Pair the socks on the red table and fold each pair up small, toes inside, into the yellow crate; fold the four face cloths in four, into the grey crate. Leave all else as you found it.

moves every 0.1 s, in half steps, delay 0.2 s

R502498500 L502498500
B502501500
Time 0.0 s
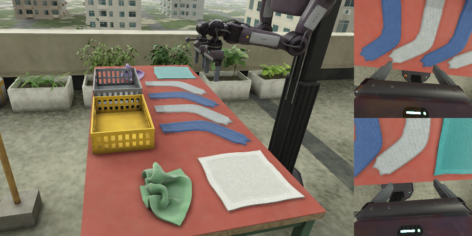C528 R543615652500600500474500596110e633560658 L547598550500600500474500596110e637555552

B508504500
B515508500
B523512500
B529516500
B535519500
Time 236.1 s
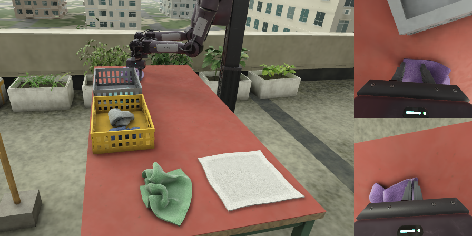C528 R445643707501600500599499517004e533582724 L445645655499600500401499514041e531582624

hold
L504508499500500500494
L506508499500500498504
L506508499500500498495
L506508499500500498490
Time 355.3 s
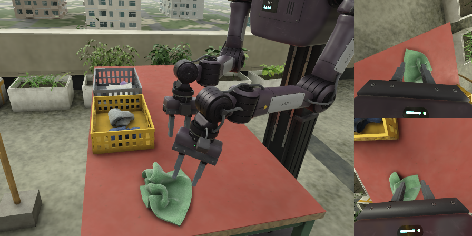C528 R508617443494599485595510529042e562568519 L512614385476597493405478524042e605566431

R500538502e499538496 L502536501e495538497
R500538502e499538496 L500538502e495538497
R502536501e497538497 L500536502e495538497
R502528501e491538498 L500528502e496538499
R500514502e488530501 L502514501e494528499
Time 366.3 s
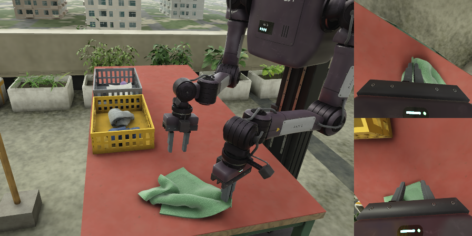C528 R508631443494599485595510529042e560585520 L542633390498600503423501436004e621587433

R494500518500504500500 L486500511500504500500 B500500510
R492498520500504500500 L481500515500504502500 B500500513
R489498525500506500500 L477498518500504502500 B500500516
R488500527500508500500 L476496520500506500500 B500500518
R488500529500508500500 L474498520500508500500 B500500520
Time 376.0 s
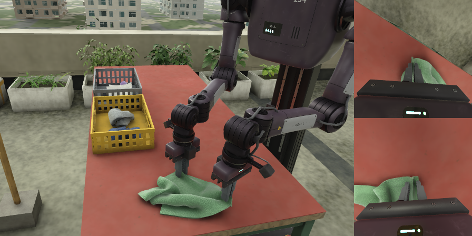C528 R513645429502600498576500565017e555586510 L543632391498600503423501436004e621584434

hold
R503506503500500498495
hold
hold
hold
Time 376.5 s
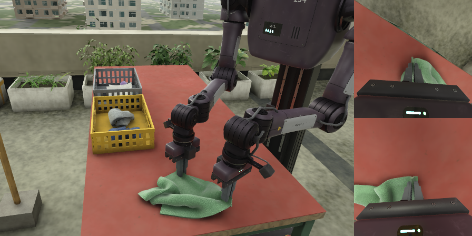C528 R513645429502600497576500565006e555586509 L543633390498600503423501436004e621584434

hold
R503506503500500500490
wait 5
R503508503
hold
hold
R502496508 L504496499
R500482510502498500500 L508490498499500502500
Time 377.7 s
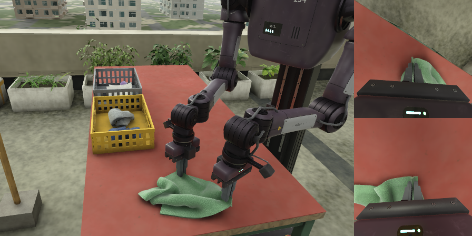C528 R512645429502600497576501565004e555586510 L543632391498600503423501436004e621584434

R498464509502500500500 L510480498
R499446504500502500500 L508472500497500503500
R498440500498502500500 L502468500497498503500
R496442499499502502500 L500468498497496505500
R493444497497500505500 L498462499495494505500
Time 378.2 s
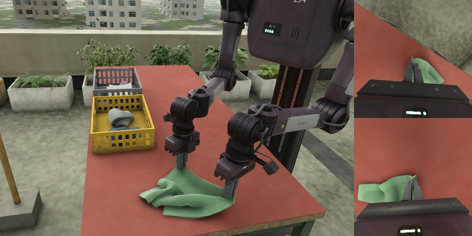C528 R512638430502600498576500565004e554586511 L544629390497600502423498436004e623585434

R489444496495496505500 L496458499495494505500
R487444497495494505500 L496456499497496505500
R483444496495494505500 L496456499497496503500
R480446494495496505500 L496456499497496503500
R480448494497496505500 L496460499497496503500
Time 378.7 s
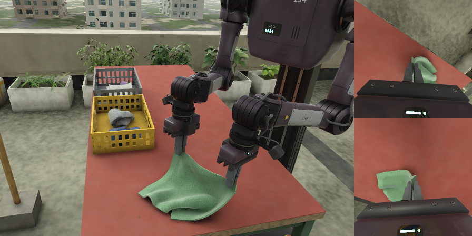C528 R510622429499600494575505566004e551585511 L543618389492600498426493434004e624585431

R485458497497496503500 L496468499497496503500
R489470498497496503500 L498476499
R496484501 L500486502
hold
R500498502
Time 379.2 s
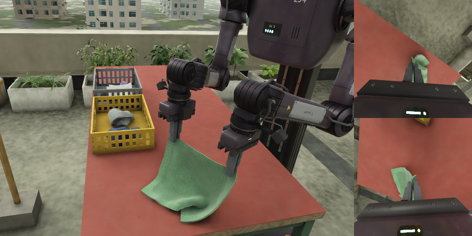C528 R505611428496600491572509568004e547584509 L541609389491599495428490432004e623584427

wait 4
L502498501
hold
hold
hold
R502494501 L502494501
R502482501e501484496 L502482501e497484503
R500468502e503466495 L502468501e497466503
R500456502e501456496 L502454501e496456501
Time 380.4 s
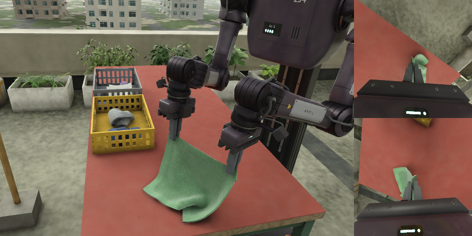C528 R505609428495599491572510569004e547584508 L542607389491599495428490432004e623584427

R502446501e497456495 L502446501e495456495
R502450501e495458495 L500450502e495458497
R500458502e497460497 L500458500e496460499
R500460500e499460496 L502462501e498460499
R500458500e499460496 L502460501e498460499
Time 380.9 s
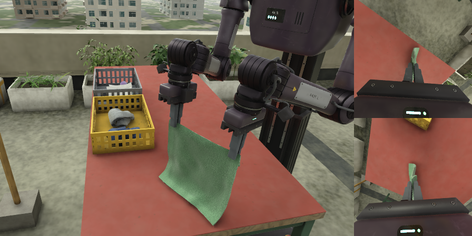C528 R505597428495599491572510569004e547574508 L542596389490599495428490432004e623573427

R500460502e499460496 L502460501e498460500
R502462501e500460498 L500460502e496460501
R502466501e500460498 L500464502e499460502
R500474502e502462500 L502476501e499464504
Re502480500 L502490501e499480504
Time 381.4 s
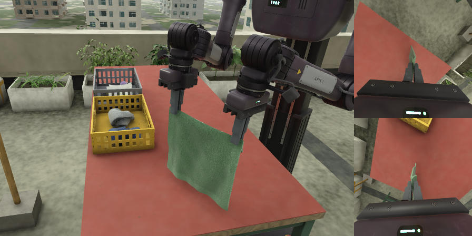C528 R505585428495599491572510569004e547563508 L542584389491599495428490432004e623562427

L500498502499498502500e498496500
hold
L502496500
L502496501500500500500
hold
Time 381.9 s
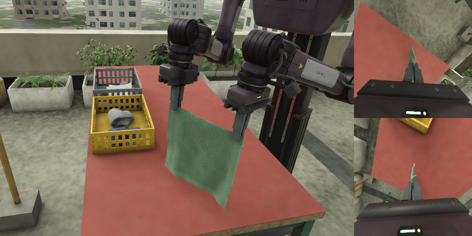C528 R504583428495599491572510569004e547558508 L541582389490599495428489431004e624558428

hold
hold
hold
hold
hold
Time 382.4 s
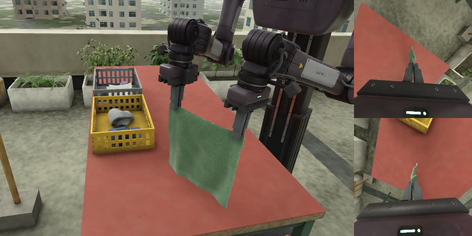C528 R504583428495599491572510569004e547558508 L542582389490599495428490432004e624558427

hold
hold
hold
hold
hold
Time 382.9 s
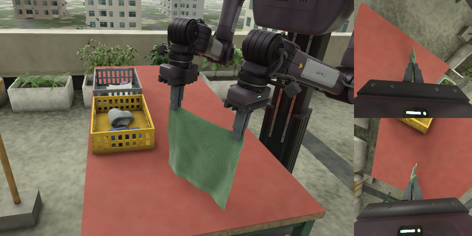C528 R504583428495599491572510569004e547558508 L542582389490599495428490432004e624558427

hold
hold
hold
hold
hold
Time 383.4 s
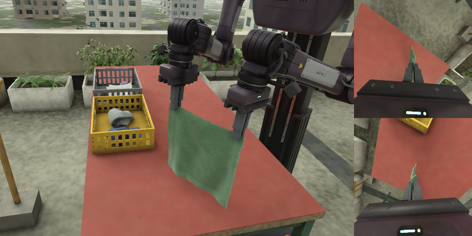C528 R504583428495599491572510569004e547558508 L542582389490599495428490432004e624558427

hold
R503508503 L502510501
R503520505 L505524503
R506534509499500502500 L508538506
R511540512497500503500 L511546512
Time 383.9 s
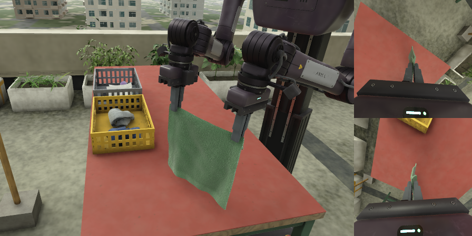C528 R505585428495599491572510569004e547558509 L542584389490599495428490432004e624558428

R519540520497500503500 L521544520499500502500
R527536527497500505500 L529536526497500505500
R531534530495500505500 L531532530495498505500
R531532530495500505500 L531532530495498503500
R531534530495500505500 L531534528495500503500
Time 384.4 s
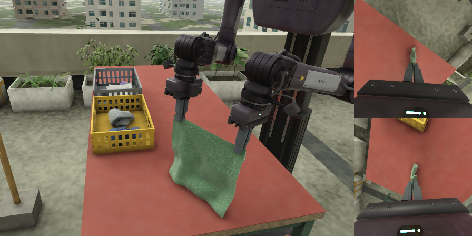C528 R509596432493599489572513568004e552560517 L547595393488599494428487432004e631560434

R529534528495500505500 L529534528495500505500
R529534528495500505500 L530534530495500505500
R530534530495500505500 L531534530495500505500
R530534532 L531532530495500505500
R531532530495500503500 L531532530497500505500
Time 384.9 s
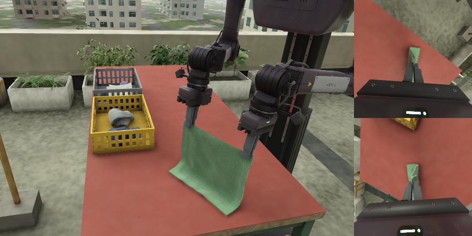C528 R518605440488598485571519568004e558561530 L555605401484598490429482432004e644561441

R531532530495500505500 L531532528497500505500
R530532530495500505500 L531534530495498505500
R529534528495500505500 L531534530495498505500
R531534530495500505500 L531532530495500503500
R531534530e499486539 L531532528495500503500
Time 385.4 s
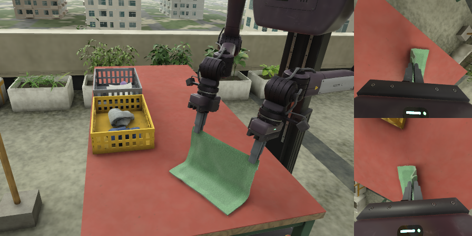C528 R526615448485597481570524567004e563558543 L563615409480597486430476433004e655559451

R530532530497500505500 L531534528495500505500
R530532530495500505500 L531532530497500505500
R532532532495500505500 L532530532495500505500
R534530533495500505500 L532530532495500505500
R532528532495500505500 L534528531495500505500e534482515
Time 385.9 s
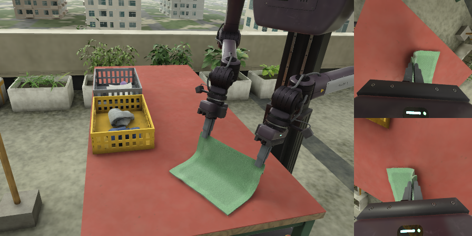C528 R534624456481596477569529566004e563554554 L572624417477596483431471434004e665554459

R532528532495500505500 L534528531495500505500
R534528531495500505500 L534528531495500505500
R534526533495500505500 L534526533495500505500
R532522532495500505500 L534522533493500506500
R527518527495500505500 L529516526495500505500
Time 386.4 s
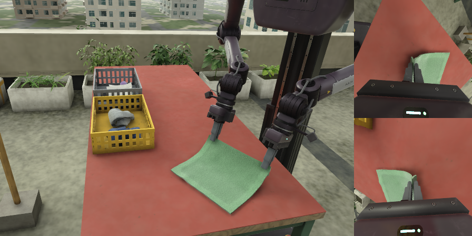C528 R543633465477594473568535564004e564550562 L581632426472594479432465436004e674549464

R521512520497500505500 L521512518497500505500
R510506510 L510506510
hold
L500500498
R500498500
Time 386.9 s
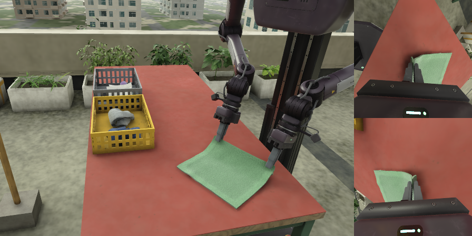C528 R549636470474592471567539563004e565548565 L586636431469592476433461437004e679545467

hold
hold
R500500502498500500510 L502500500498500500510
R502502501498500500511 L502502500498500500511
R503500503
R505500503500502500521e494498501 L500502502498500500521
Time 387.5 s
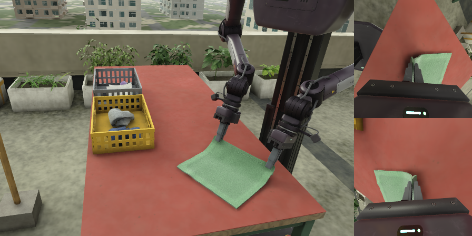C528 R549636470474592471567539563004e565548566 L586636431469592476433461437004e679545467

R507500504 L503500503
R508500506500500500510 L506500507500500500531
R510498510 L510496510
R513492511501500498506 L513492513503500497528
R508478508508500492500 L510480508506500492500e507498496
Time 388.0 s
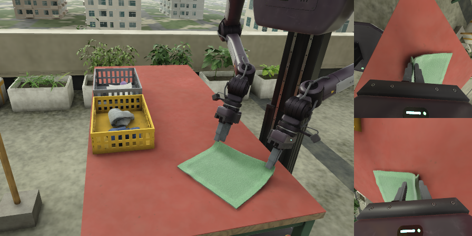C528 R550636471474592471567539563035e565547566 L587636432469592476433461437013e679544467

R497466503512500489500 L501468498512500489500e498506492
R483468490513500487500 L488466484515500486500
R477474479515500484500 L480472476515500484500
R471480474513500485500 L473482471513500485500
R469486470511500487503 L470488468511500487503
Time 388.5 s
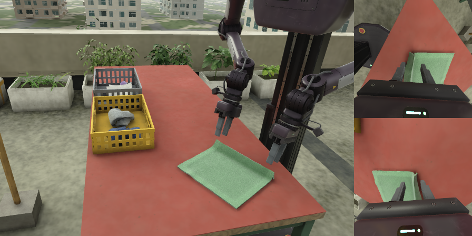C528 R550630472482596478570529565041e565547567 L588630432477596483430472434041e679545466

R466494469512500489500 L468494468511500487500
R467500471514500489500 L469498470511500487500
R469504470511500487500 L469504470511500487500
R469506472511500487500 L469508472512500489500
R477508479510500490500 L474508477508500492500
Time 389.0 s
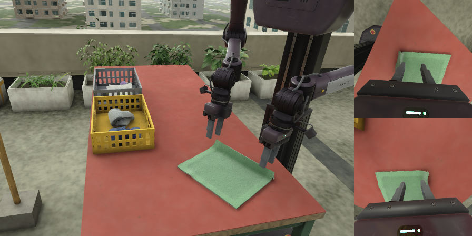C528 R541628464494599490573511568043e570554554 L579627424490599495427489432044e665554460

R484508485507500494500 L484508485506500492500
R495504495 L495504495
hold
hold
hold
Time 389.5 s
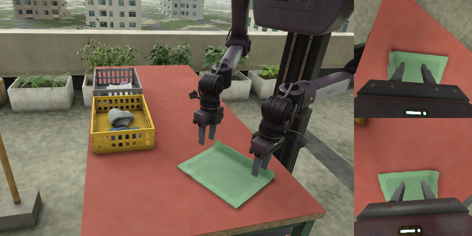C528 R535630459502600498573500568044e572558541 L573630418498600502427500432044e653558456

R500508500 L500508500
R500520498 L498520499
R501530498 L498530500
R502536500 L500536502
R502540500 L500540502
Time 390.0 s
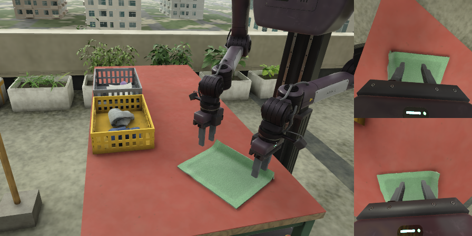C528 R535632459502600497573500568044e572558540 L573632418498600502427500432044e652559457

R504540499 L500540502500502502500
R502532500 L500532502
R502522500 L500522502
R502510500 L500510502
hold
